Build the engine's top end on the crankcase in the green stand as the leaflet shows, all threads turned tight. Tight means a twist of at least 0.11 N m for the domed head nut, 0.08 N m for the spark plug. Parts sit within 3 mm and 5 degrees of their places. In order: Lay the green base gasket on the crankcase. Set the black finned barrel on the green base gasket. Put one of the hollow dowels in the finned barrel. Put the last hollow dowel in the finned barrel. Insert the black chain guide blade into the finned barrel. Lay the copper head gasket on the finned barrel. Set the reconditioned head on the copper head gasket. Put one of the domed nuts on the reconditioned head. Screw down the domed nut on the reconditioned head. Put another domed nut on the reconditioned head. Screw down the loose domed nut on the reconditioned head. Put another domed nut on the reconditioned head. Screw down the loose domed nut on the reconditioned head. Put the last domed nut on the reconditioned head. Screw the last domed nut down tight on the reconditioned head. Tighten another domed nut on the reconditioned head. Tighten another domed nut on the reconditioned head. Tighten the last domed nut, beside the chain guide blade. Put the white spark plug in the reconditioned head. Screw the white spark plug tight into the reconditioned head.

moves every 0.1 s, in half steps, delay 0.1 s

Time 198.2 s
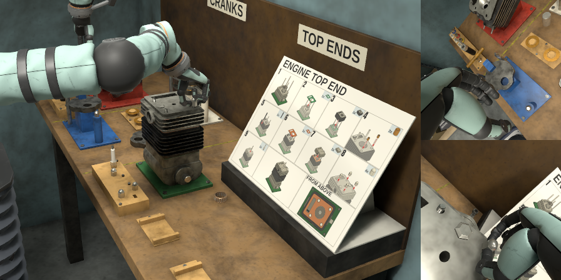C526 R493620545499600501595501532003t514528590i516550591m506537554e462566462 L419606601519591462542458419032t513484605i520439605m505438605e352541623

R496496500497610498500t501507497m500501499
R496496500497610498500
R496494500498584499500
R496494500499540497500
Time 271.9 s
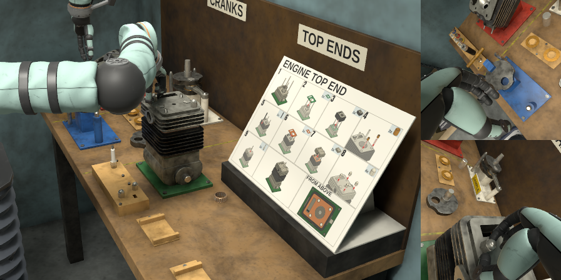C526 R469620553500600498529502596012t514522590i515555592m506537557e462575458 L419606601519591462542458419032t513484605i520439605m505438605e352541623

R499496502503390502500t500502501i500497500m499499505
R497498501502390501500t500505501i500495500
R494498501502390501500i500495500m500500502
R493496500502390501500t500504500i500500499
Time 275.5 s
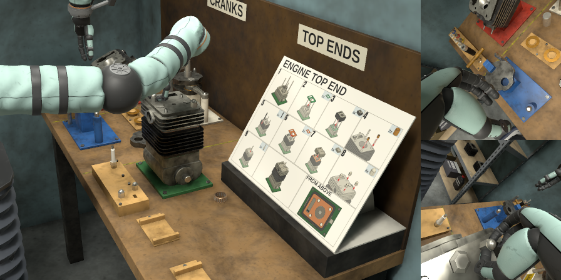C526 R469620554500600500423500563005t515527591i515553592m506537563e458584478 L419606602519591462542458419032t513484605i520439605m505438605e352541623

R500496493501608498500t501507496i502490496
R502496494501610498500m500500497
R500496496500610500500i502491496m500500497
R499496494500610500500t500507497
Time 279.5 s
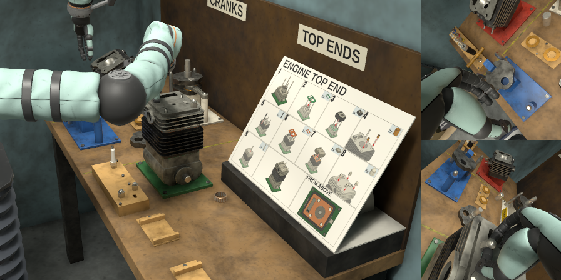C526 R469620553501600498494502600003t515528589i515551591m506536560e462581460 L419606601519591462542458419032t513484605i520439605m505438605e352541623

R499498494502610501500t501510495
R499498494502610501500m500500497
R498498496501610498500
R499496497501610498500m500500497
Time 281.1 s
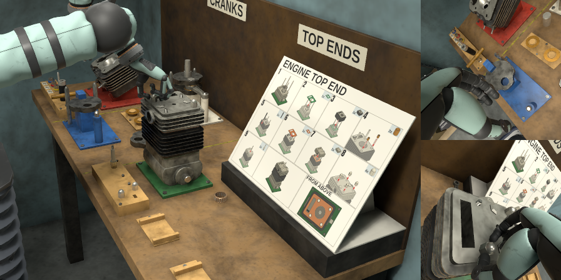C526 R469620553500600500598500479013t515521589i515555591m506536556e454557485 L419606602519591462542458419032t513484605i520439605m505438605e352541623

R500498496500424500500t499501501m500500504
R502498497502408501500m500500504
R501498498502404501500e527546420
R501498498502404501500m499500502
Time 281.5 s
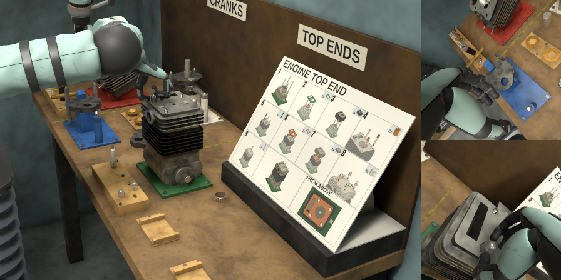C526 R469620553499600499594501535012t514522590i515557591m506536561e459564473 L419606602519591462542458419032t513484605i520439605m505438605e352541623

R498498499502404501500
R499496502502404501500m500500501
R499496502502404501500
R500498500502404501500
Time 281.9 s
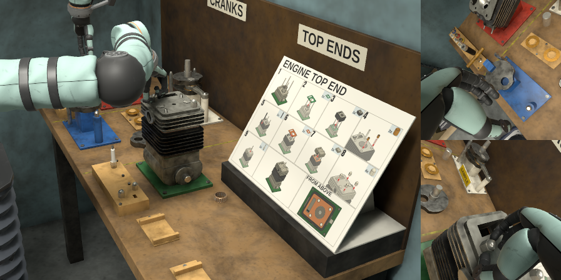C526 R469620553500600499546501589012t514522590i515557591m505536562e462573459 L419606602519591462542458419032t513484605i520439605m505438605e352541623

R499498502502404501500
R497496501502404501500
R497496501502404501500t500503500i500498500
R496498502502404501500t500505500i500495500
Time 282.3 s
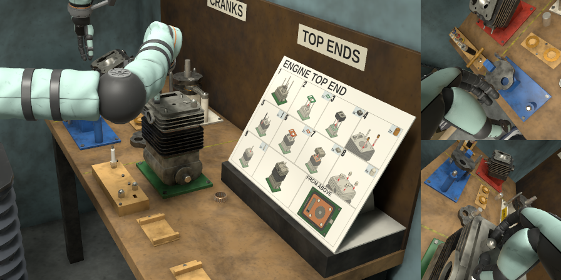C526 R469620553500600499475501597012t514522590i515557591m505536562e462580459 L419606601519591462542458419032t513484605i520439605m505438605e352541623

R494496501502404501500
R494496498500404500500i501495500
R494496498500418500500i500501500
R497498498500492500500t501501500i500501500e492514521
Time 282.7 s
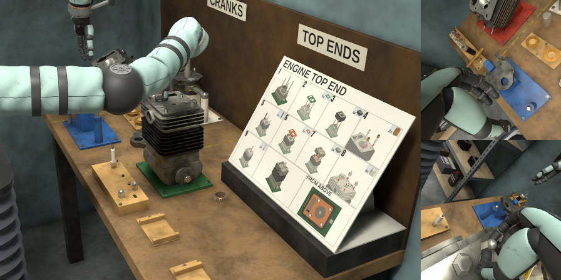C526 R469620554499600500418499557005t514527591i515552592m505536562e459583475 L419606602519591462542458419032t513484605i520439605m505438605e352541623

R500498496498568499500t501502500
R503496492499602497500t501502498i501495498m500500499
R500498493499610497500t501506496i502490496m500500498
R499496494500610500500t501510494i502487494m500500497
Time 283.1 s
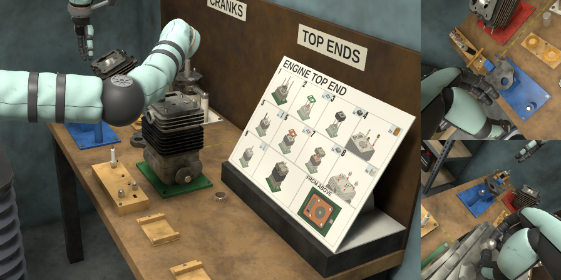C526 R469620553500600499453501588004t515528590i515553591m505536562e460586468 L419606601519591462542458419032t513484605i520439605m505438605e352541623

R499496497500610500500i502489494m500500497
R498496496501610498500t502510496i502489495m500500497
R496496495501610498500m500500497
R496496495501610498500
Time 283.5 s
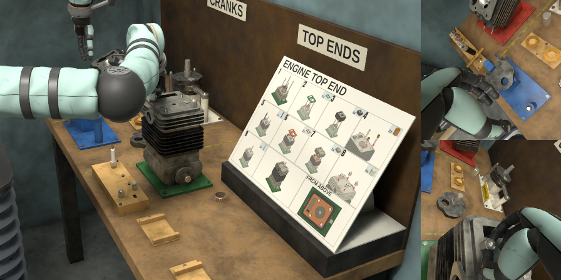C526 R469620553499600498534502594003t513528590i516550591m506536558e462579457 L419606602519591462542458419032t513484605i520439605m505438605e352541623

R496498495501610498500t503508497i501492496
R494498498501610498500t501502499i500498499m500500501
R493496500499610497500t500499500i500502500
R493496503498610496500t501497500i500503500
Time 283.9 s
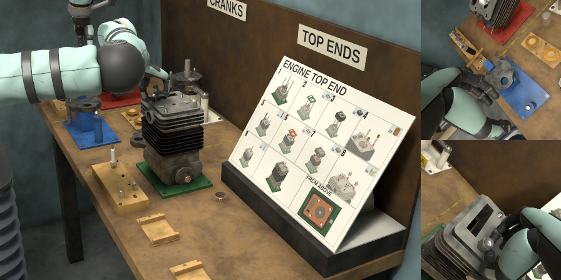C526 R469620552498600500593502538001t511529589i516549591m506536557e461569467 L419606601518591462542458419032t513484605i520439605m505438605e352541623

R493496503498604496500t502496501i500504501
R496494502499564497500t503496501i500504500
R498494499499522497500t501496500i500504500
hold
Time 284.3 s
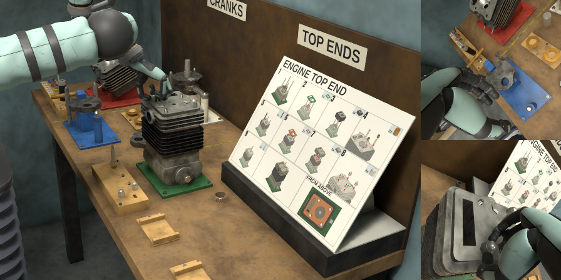C526 R468620553500600500598500480008t512524590i516553591m506536558e455560484 L418606602519591462542458419032t513484605i520439605m505438605e352541623

R502496494i500502501m500500501
R500492496t501500500i499502500m500500503
R498474499t502500500i499501500m500500503
R496454495500498500500t502500501i499501500m500500503
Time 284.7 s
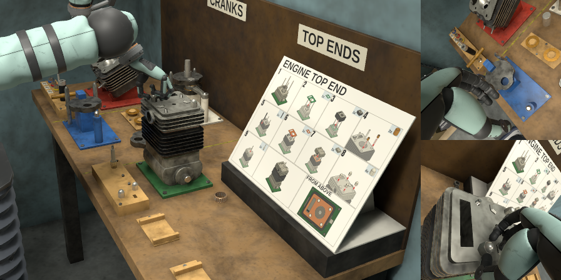C526 R469619552500600500598500479011t512523590i515556591m506536560e455559485 L419606601519591462542458419032t513484605i520439605m505438605e352541623

R491450480500488500500t501499501
R487458464500476500500
R486476451500468500500m500500501
R485496448499464502500e524522432
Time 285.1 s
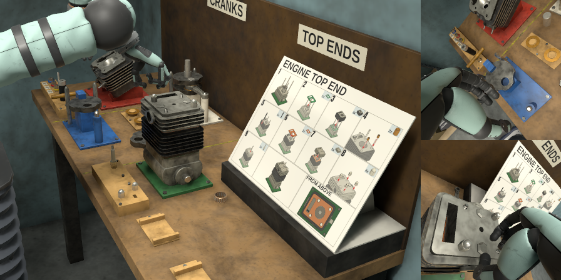C526 R467610547500600500600500492012t514522591i515557591m506536562e456554478 L418606602519591462542458419032t513484605i520439605m505438605e352541623

R484510450499464502500
R485514453500464500500
R486518455500464500500
R485522457499466502500
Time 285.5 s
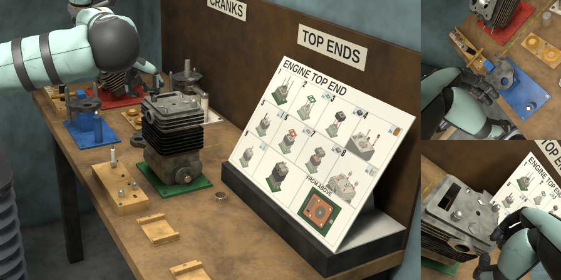C526 R464613537500600500598500520012t514522591i515557591m505536562e460559462 L419606602519591462542458419032t513484605i520439605m505438605e352541623

R486528465499466502500
R489534472500464500500
R492542479500464500500
R495546482500464500500
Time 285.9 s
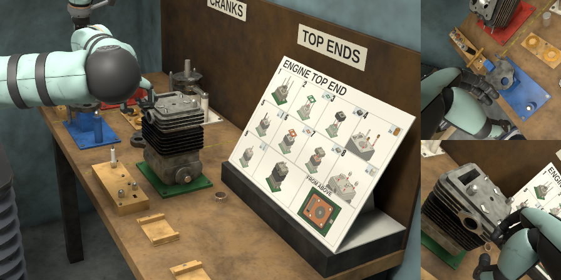C526 R461620530500600500589500546012t514522591i515557591m505536562e462567449 L419606601519591462542458419032t513484605i520439605m505438605e352541623

R493548484500464500500
R493546484502466501500
R493546484502464501500
R493548484499464502500
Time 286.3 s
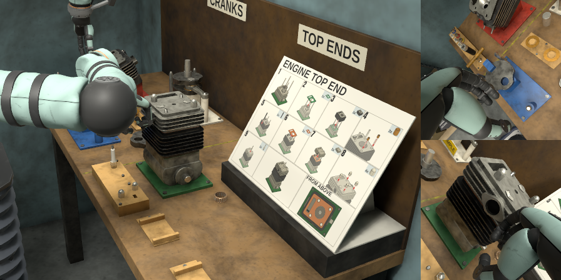C526 R460631527500600500573499568013t514522591i514557591m506536562e461577439 L419606601519591462542458419032t513484605i520439605m505438605e352541623

R495548485499464502500
R495548485500464500500
R495552485500468500500
R494556487500472500500
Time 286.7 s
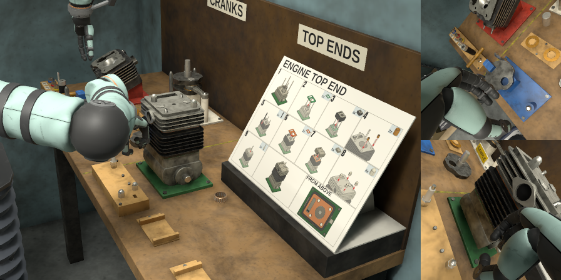C526 R460642523500600500552500586013t514522591i514557591m506536562e459584432 L419606602519591462542458419032t513484605i520439605m505438605e352541623

R494552491500482500500
R498542496
R498524499
hold
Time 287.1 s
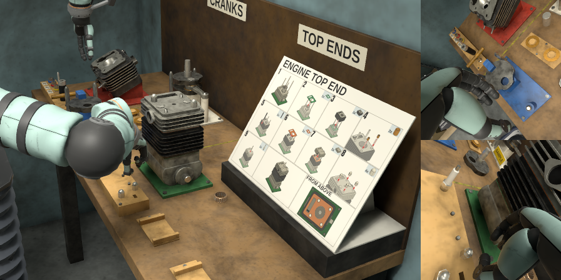C526 R459653522500600500542500591013t514522591i514557591m506536562e457590429 L419606601519591462542458419032t513484605i520439605m505438605e352541623

hold
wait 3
R499496502
hold
R499498502
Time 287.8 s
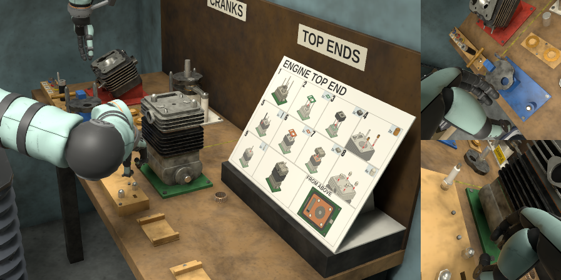C526 R459654522500600500542500591013t514522591i514557591m506536562e457591430 L419606601519591462542458419032t513484605i520439605m505438605e352541623

hold
hold
R497514498
R496530500500502500500
